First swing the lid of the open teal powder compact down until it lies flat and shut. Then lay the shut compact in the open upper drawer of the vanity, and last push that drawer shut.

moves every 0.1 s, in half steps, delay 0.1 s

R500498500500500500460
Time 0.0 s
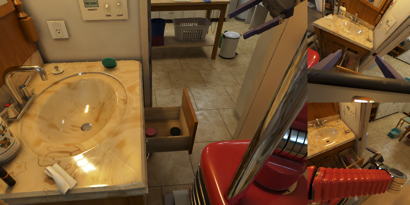C540 R579561440413549498483474595128

R488502499500504500460
R468508502498510500460
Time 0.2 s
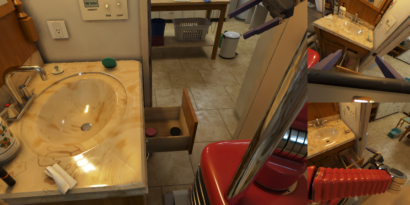C540 R579561440413549498483474595128

R440514501496520502500
R416522504494528503460
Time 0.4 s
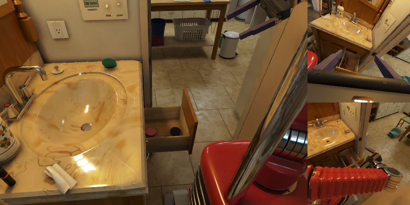C540 R575562441413549501487475596117

R400524504495534505460
R392528505495538505460
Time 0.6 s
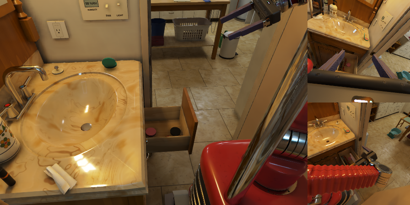C540 R566565441413548509498477597099

R390530505495540505460
R388530505495538505460
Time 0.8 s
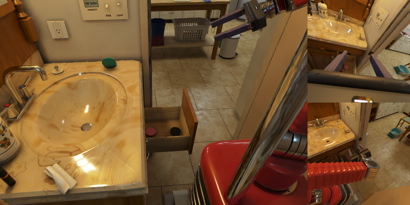C540 R552569442414546522514479597077

R390530505493538505460
R394530502492536503460
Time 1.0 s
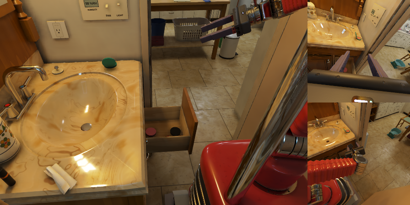C540 R544571443416546529523481595063

R400530502492536501460
R404528503494532501463
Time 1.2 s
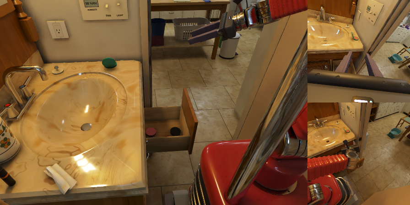C540 R533575443420546538535484592045

R408526503494532501500
R410528502492530501500
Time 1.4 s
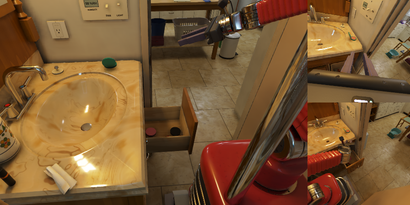C540 R524577443424547546545486588027

R411528500492530499500
R409528500490530497500
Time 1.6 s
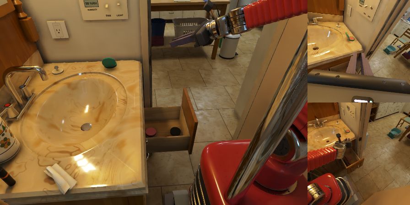C540 R515581444430548552554489584013

R407528499490532497500
R403528501492532499500
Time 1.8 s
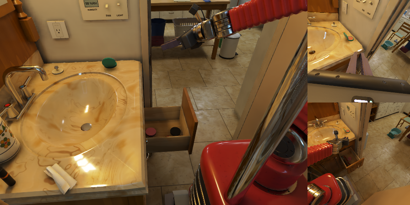C540 R506584444436551557562491578013

R399530500490534499500
R395532500490534499500
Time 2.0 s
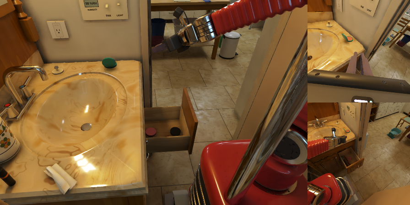C540 R496587444443553563571493570013

R395534498488536497500
R395532500490536499500
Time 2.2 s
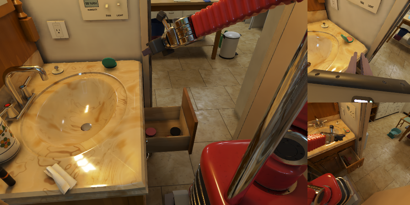C540 R486591444452556567579495561013

R395532498492538501500
R395532498494536501500
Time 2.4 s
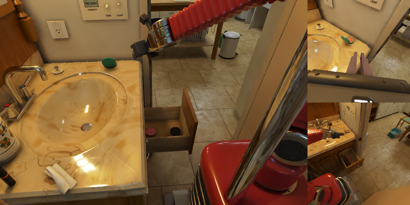C540 R475594444461559570586497551013

R395532498494536501500
R397532498494536501500
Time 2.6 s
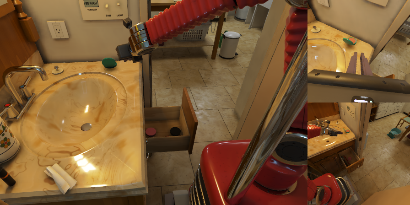C540 R465598444470561574592498539013

R401532497494534503500
R415526496496528502500
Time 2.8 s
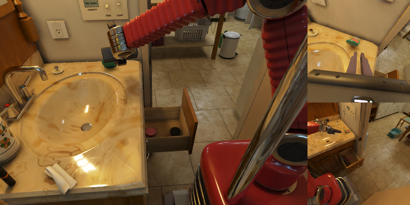C540 R454601444480563575596499527013

R437520497496520502500
R461512496498512500500
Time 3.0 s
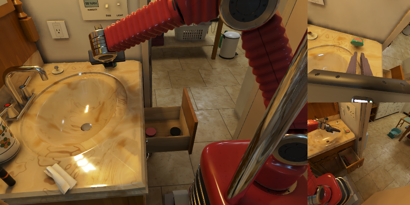C540 R445604444488564576599500516013

R484504500
hold
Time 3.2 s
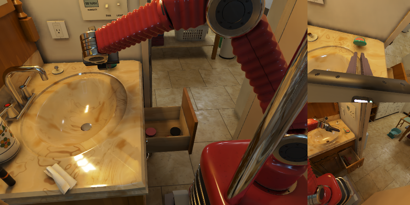C540 R443605444490565576599500514013

R500496500500500502500
hold
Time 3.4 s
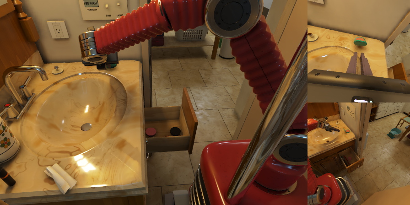C540 R443605444489564576599500514013

R500496500500500500500
hold
hold
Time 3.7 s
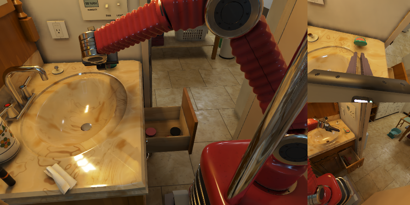C540 R443605444489564576599500514013

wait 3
R500496500
hold
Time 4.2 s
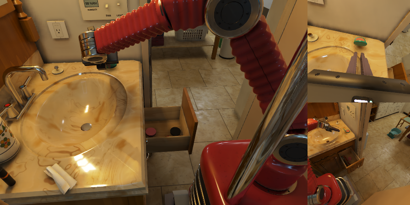C540 R443605444489564576599500514013

hold
hold
R500502518
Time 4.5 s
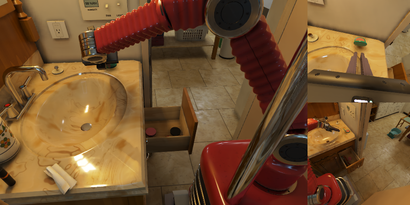C540 R443605444489564576599500514013

R498508538
R496512555
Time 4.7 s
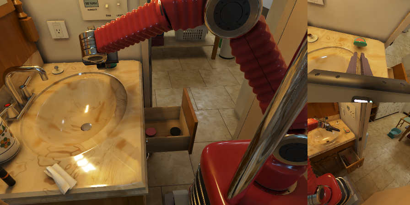C540 R443605446489564576599500514013

R495510559
R494500555
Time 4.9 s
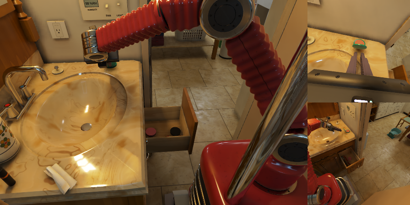C540 R442607451490564576599500514013

R494490551
R491480545
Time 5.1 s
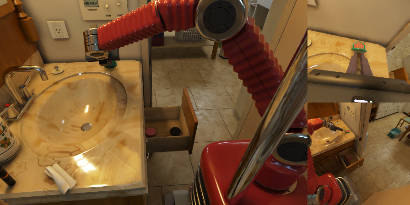C540 R442606458490565576599500514013

R493482547
R493484545498498500500
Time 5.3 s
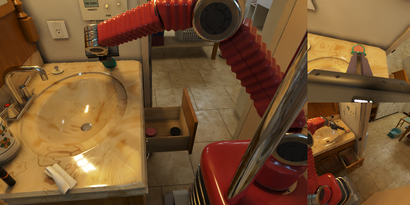C540 R441605462490565576599500514013

R493488547494498501500
R492496549488500499500
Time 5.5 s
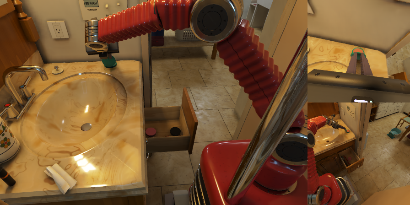C540 R440604468489566574599500514013

R492504551482500498500
R492516551477500497500
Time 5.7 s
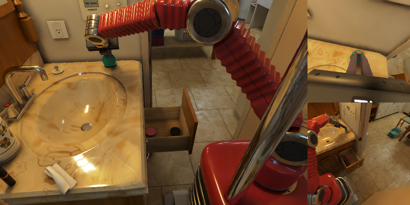C540 R440604471490569572599500514013

R494522549473500495500
R493534543471500495500
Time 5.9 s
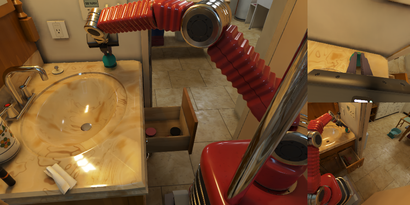C540 R439606478491577564599500514013

R494538537471500497500
R495542527478498499500
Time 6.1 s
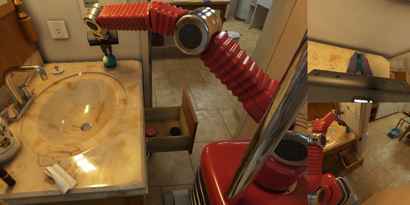C540 R438610482492583556599500514013

R496542517486498498500
R499538510494500499500
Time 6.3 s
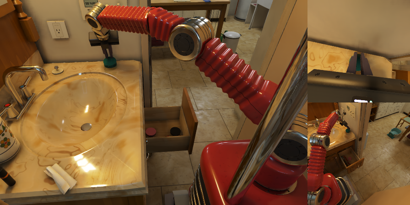C540 R438614483492585551599500514013

R498534504
R500534502
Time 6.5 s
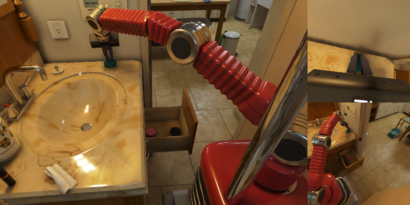C540 R438616484493586550599500514013

R500540502
R500538502
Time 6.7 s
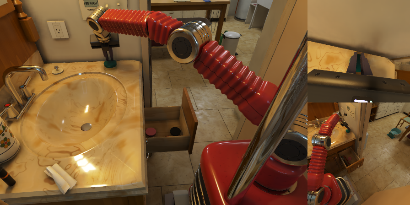C540 R438617484492586551599501514013

hold
hold
R500514502
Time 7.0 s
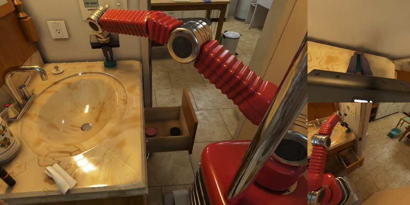C540 R438617484492586551599501514013

R500492500496500498540
R501480494498502498540
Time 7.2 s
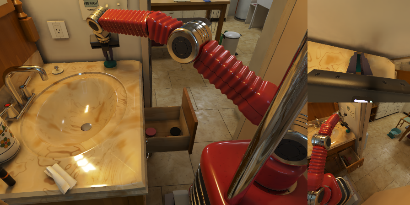C540 R438617484493586550599500514013

R502472484500506500540
R503476473502508500540
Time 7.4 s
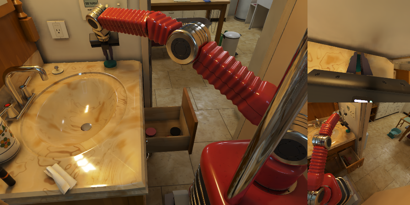C540 R438615484493586550599500513017

R505482473502508500540
R505486475502508500540
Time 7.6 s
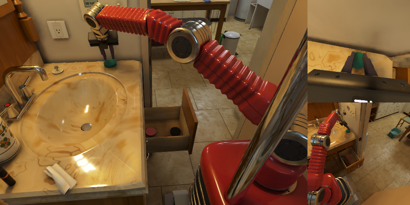C540 R438613481495586550599500510035

R506488479500506500540
R502490486500504500539
